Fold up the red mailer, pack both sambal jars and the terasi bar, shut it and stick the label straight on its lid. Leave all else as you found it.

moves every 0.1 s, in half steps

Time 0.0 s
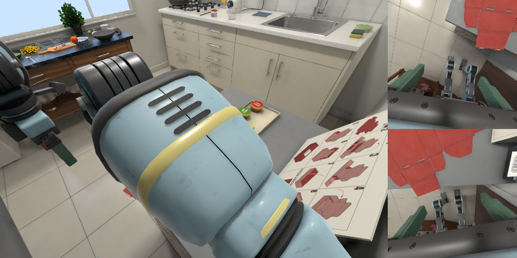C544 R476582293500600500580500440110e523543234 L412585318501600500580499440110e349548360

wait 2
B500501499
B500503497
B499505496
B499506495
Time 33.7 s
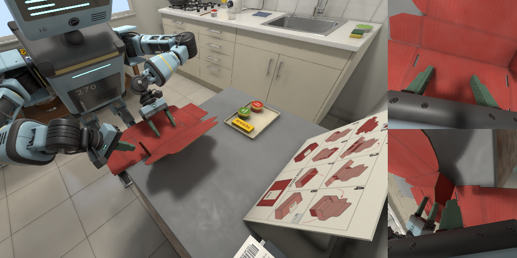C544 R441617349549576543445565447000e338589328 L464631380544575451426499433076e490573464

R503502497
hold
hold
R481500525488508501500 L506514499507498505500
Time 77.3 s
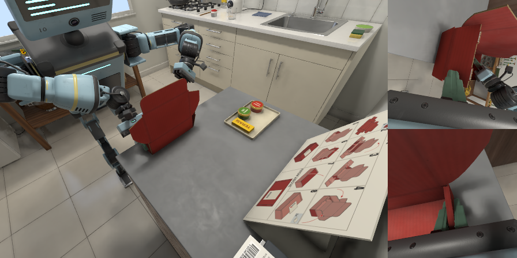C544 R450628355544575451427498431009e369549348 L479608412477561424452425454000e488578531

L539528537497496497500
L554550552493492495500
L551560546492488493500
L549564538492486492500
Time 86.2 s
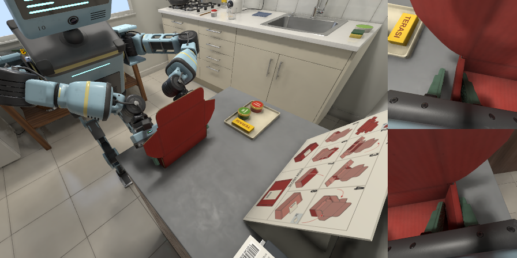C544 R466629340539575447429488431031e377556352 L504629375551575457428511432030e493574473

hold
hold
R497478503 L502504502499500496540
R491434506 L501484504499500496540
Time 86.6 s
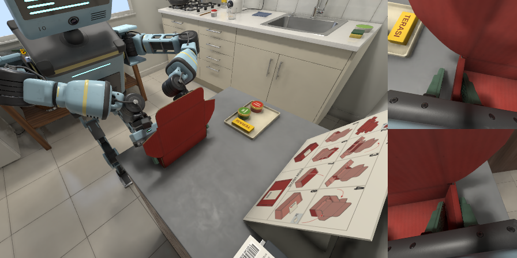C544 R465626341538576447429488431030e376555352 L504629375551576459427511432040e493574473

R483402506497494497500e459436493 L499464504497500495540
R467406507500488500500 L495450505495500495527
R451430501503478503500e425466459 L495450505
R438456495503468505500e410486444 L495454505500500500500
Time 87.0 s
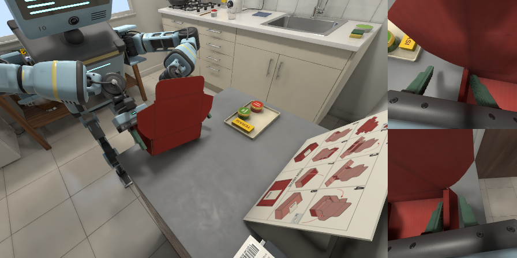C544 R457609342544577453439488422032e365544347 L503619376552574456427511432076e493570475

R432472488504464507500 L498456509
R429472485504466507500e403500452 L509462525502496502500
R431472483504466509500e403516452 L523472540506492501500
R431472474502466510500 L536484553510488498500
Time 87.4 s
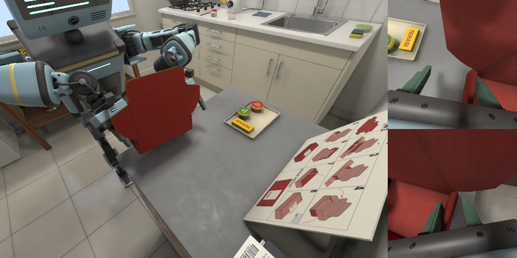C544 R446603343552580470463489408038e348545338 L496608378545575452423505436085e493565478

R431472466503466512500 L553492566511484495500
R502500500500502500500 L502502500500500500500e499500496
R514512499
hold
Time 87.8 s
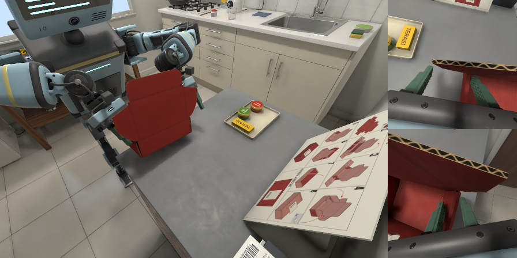C544 R447603344553579471464490407030e345546336 L496608378541576450422501438075e494565480

hold
hold
hold
hold
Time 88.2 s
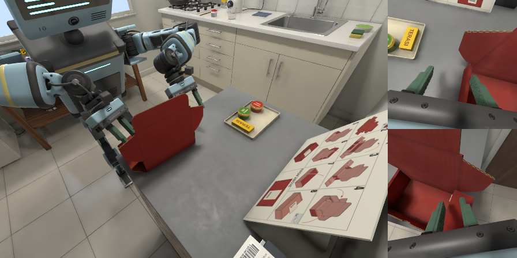C544 R446603343553580471465490407030e344546336 L496608378543576451423504437075e493565480

R496504491508510492532 L495504485500500500460
R490508482517518484500 L487508470498502500460
R487510476518522482500 L484510465496504501464
R489510476518524482500 L488510466496504501500
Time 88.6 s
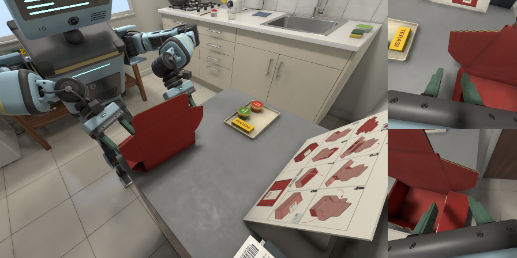C544 R444604339558577472452504412062e340549334 L493609372542575449422502438031e493566475

R489508478518524482500 L489510468
R489510478520522481500 L489512470498502498500
R489508478520522481500 L491518475498504498500
R489508478518522482500 L495524485498502500500
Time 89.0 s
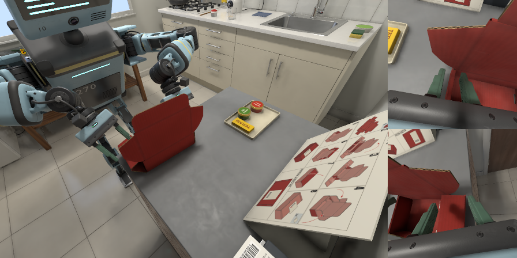C544 R441606335564572473440525424062e334555330 L491612366542574447420502440030e491568470

R489508478518522482500 L499528494
R489510478518522482500 L500528498
R492514481520522481500 L500526500
R497518486520520481500e482526494 L500528500
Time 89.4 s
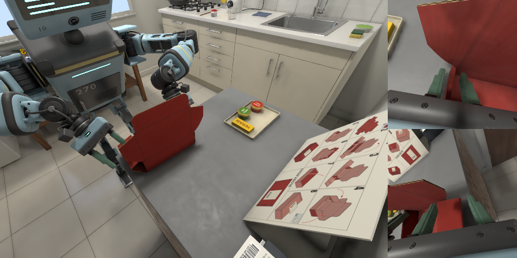C544 R439608330569567472433544440062e328561328 L491618366541574447420501440030e491571469

R503526493522516479500e484534493 L500530500e502516500
R510532500521510475500e484546493 L500526502e500506498
R518538508521506473500 L500522500
R522544516519502475500 L500528500
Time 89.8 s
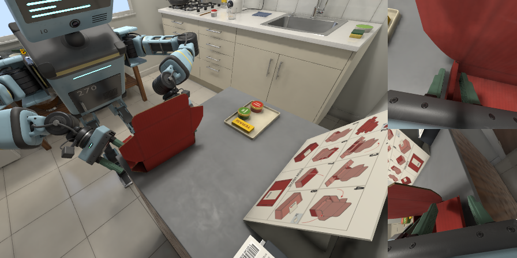C544 R442616331578558477439564454062e326570326 L491624366541574447420501440030e492574469

R515530511513500483500 L502518500
hold
hold
hold
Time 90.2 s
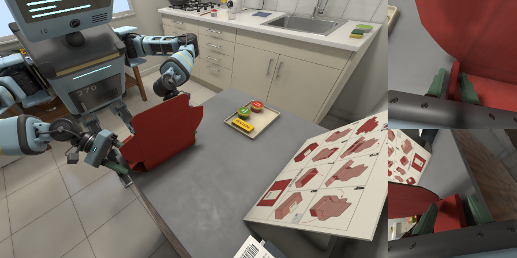C544 R444618332581554479443569456062e325576326 L491626366541574447420501440030e492575469

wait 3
R500500502
L500500502
hold
hold
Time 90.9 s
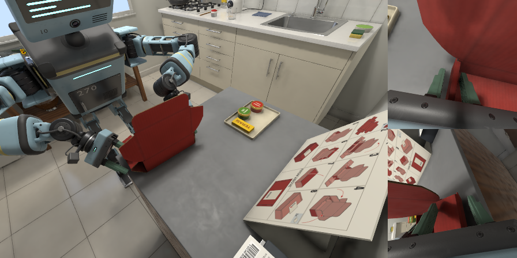C544 R444618332581554479443569456062e325576326 L491626366541574447420501440030e492575469

hold
R517494513500500500488 L500500500500500500470
R532490526
R537488529497500503500 L500500500
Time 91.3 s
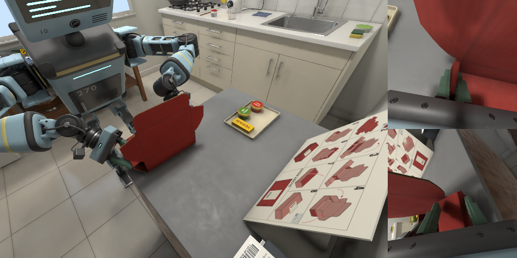C544 R448617336581554479442569456050e329576326 L491626366541574447420501440010e492575469

R532488526493500508500e547476508
R523492520487500515500
R513498512482500522500
R510502506479500527500
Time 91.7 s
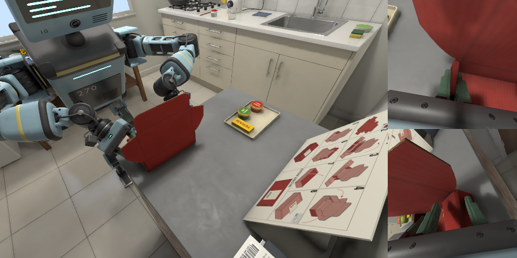C544 R452616339573562473434555449050e339570328 L491626366541574447420501440009e492575469

R507504505480500529500
R505506505480500529500e548460522
R503508505479500527500
R503508503479500527500
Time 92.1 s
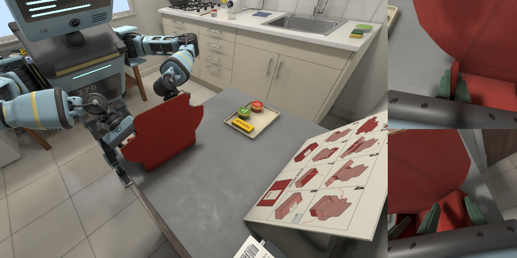C544 R453617340559571462425531442050e350562333 L491626366541574447420501440009e492575469

R503510503480500529500
R502510502478498529500
R502512502479498527500e546478531
R500522500484500520500
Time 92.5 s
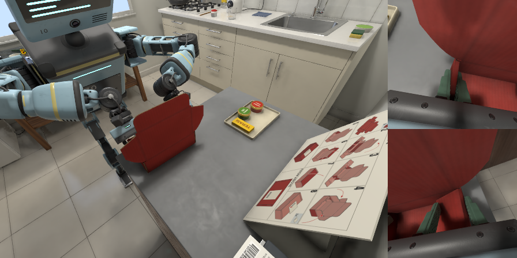C544 R454620340544575451421506438050e360558339 L491626366541574447420501440009e492575469

R498530498489500515500
R498524498494500510500
hold
hold
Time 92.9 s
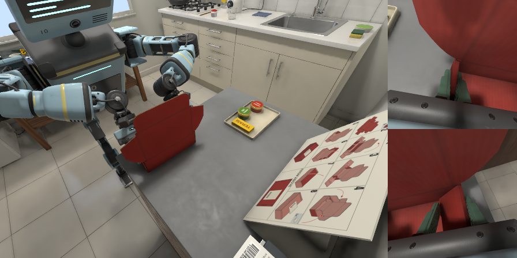C544 R453623340540575448421499438050e364558341 L491626366541574447420501440009e492575469

hold
hold
R496512491500498500490
R490522482500496498490
R491520486500496498490
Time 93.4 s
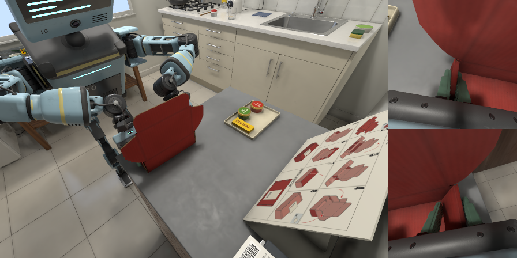C544 R452626338542575448422500437036e362560339 L491626366541574447420501440009e492575469

R497508495500498500490
hold
hold
hold
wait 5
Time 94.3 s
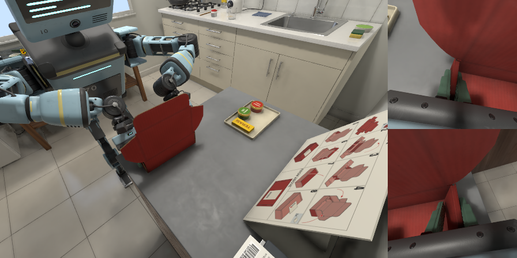C544 R452627337542575449423500436030e361560339 L491626366541574447420501440009e492575469

R495500495497500503477
R490500492495500505500
R493500495500500502500
R498498500505500495500
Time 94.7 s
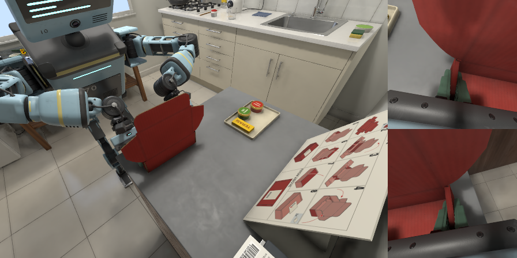C544 R451626336541575448423498437009e361560339 L491626366541574447420500440009e492575469

R498498500508500490500
R500494502508500490497
R500492502502498498504
R500490502497498505500e506486507
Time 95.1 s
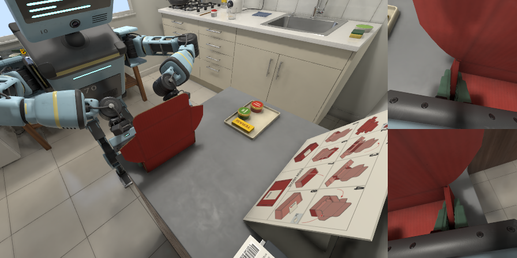C544 R450626336542575449422502437009e359561338 L491625366541574447420501440009e492575469

R500492502497498505500
hold
R500498502
hold
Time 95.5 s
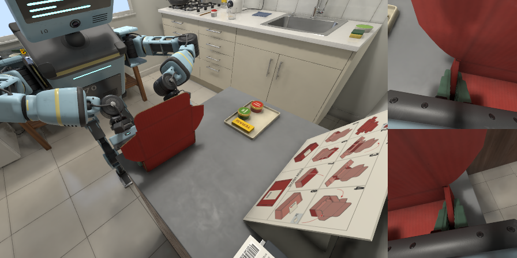C544 R450625336541575448422498437009e360559339 L491625366540574446420500440009e492575469

hold
hold
R500510502500498500500
R500522502498498502500
R500530502495498505500
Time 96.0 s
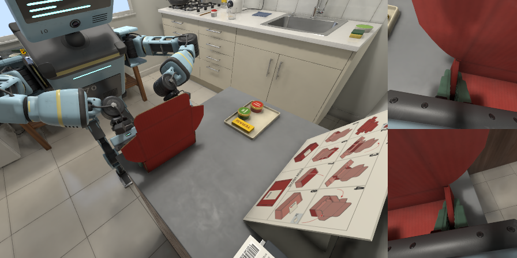C544 R451627336541575448422499437009e361560339 L491626366541574447420501440009e492575469

R500534502495500507500
R500536502497500507500
hold
hold
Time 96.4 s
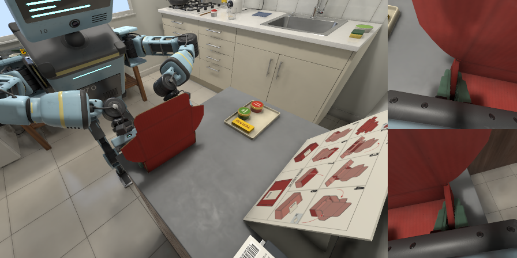C544 R451628336541574447423497437010e361561339 L491626366541574447420501440009e492575469

hold
hold
hold
R498512502 L498500498
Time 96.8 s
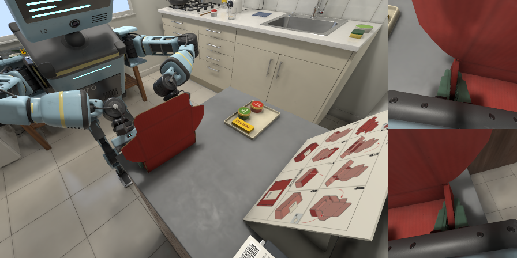C544 R451628336540574447423497437009e361561339 L491626366541574447420501440009e492575469

R500500502e510492508 L498498502
R516498507497498505500e519492514 L511498512500498500500
R535498511497494505500e529500518 L525498521500494500500
R542500513497494505500e535508521 L534498523502494500500
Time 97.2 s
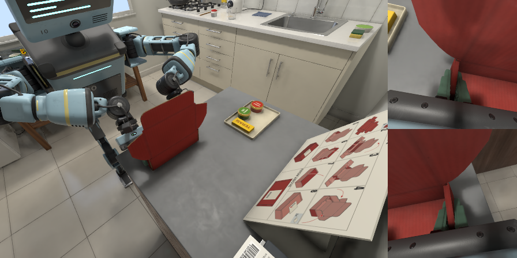C544 R456628338541575448425496434009e364561341 L495626370542574448422500437009e493575472

R542502513498494502500e536504523 L533498521502494498500
R544502513498494502500e531506522 L533498521502494498500
R539502512497494503500e531508522 L531498522502494498500
R524502509497496503500 L518500515
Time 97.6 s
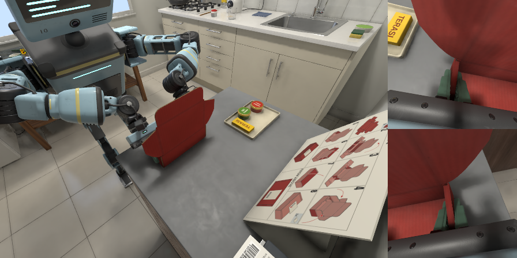C544 R464628341544575450428496431009e371562345 L502626374545574450425501434009e494575476

L505498505500498500500
L498498498
hold
R500500498497500503510 L500500500503500497510
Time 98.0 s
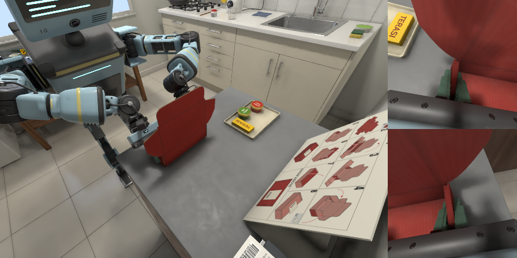C544 R465628341544575450428496430010e371563345 L502626374545574450426501433010e494575477

R502500498492500508504 L505510505510498490505
R501502496488500513500 L510522508517494484500
R499514496492500508500 L508530507512494487500
R499526496 L505536503
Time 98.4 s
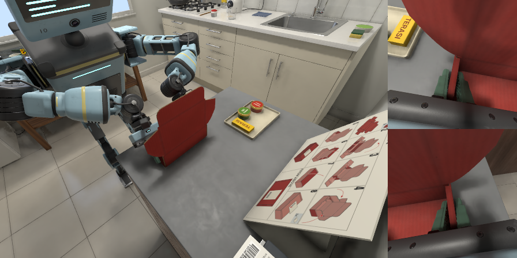C544 R465628340541574446429488430015e374563347 L503628375553573456428512432017e493575473

R497528497 L505532503
hold
L505528503504500499497
R499524496
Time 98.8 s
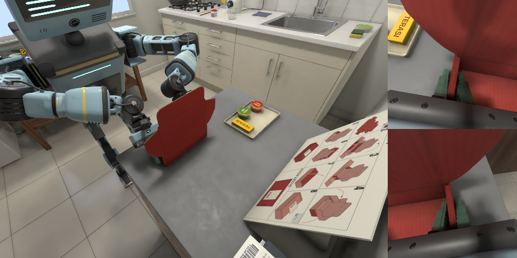C544 R465629341540575447429489430015e374563347 L503629375552574457427512432016e493576473

hold
R499522496496500501500
L505526503499498496500
hold
hold
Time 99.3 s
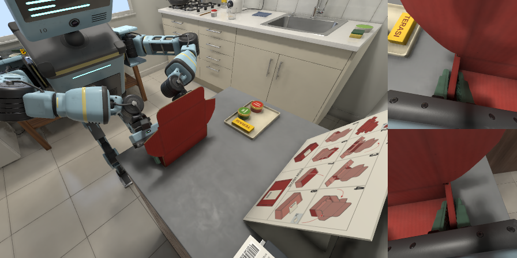C544 R465629341539575447429488430015e374563347 L503629375552574458428512432016e493576473

R501518496496500499540 L504522501499500496540
R502512498496500499540 L504516501499500496540
R502494498498500498536 L504498499499498496537
R502478498 L502482500e501486504
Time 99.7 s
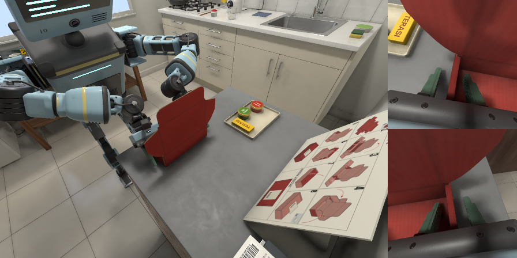C544 R465629341539576448430488430053e374563347 L503629375552575459428513432052e493576473

R502478498e498482502 L502480498e500484502
L500488500
R502496500498500498500
hold
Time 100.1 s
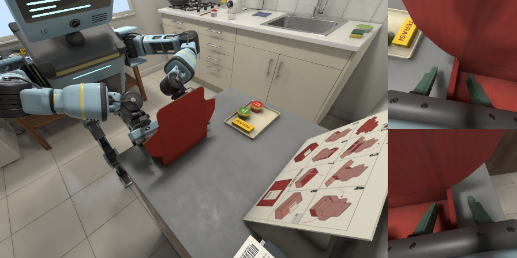C544 R465626340540575446429487430060e374561348 L504626375553574458428513432060e493574473

R500500500 L502500500
hold
hold
hold
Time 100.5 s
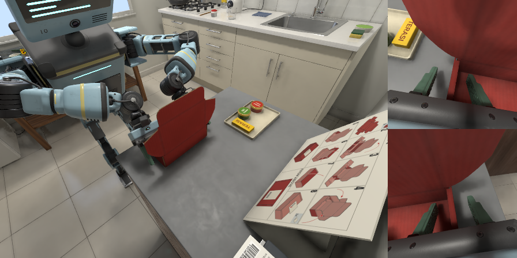C544 R465626340540574446429487430060e374561348 L504626375553573458428513432060e493574473

R500508500
R500516500
R500522500
R500522500
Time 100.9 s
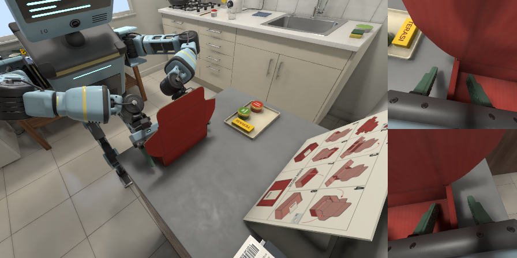C544 R465628340540574446429487430060e374562347 L504626375553573458428513432060e493574473

R500524500
R500530500
hold
R500526498
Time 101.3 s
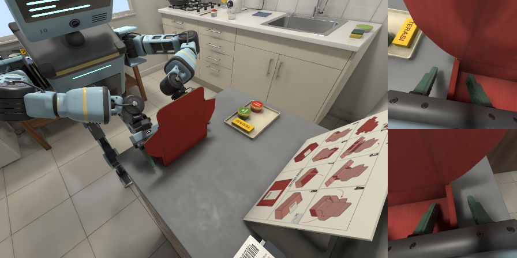C544 R465629341539576447429488430060e374564347 L504626375553573458428513432060e493574473

hold
hold
hold
R502498498
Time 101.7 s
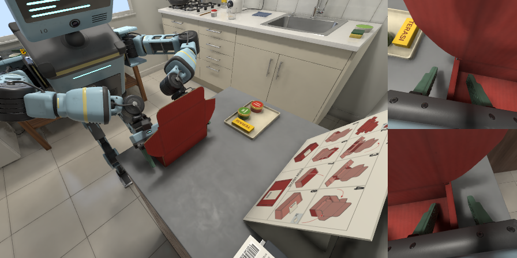C544 R465629341539576448429488430060e374564347 L504626375553573458428513432060e493574473

R502476498
R502474498
hold
R500498500
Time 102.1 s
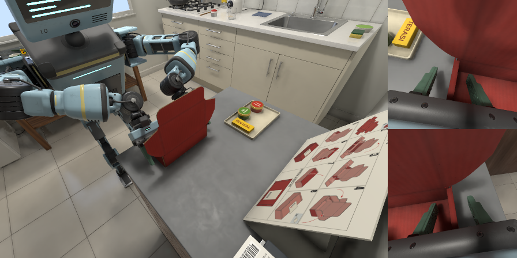C544 R465626341539575446429487430060e374562347 L504626375553573458428513432060e493574473

hold
R500492500500500500470e501488504 L500498500500500500515
R493454506e488464503 L497482503
R482418512500498500500 L495462505
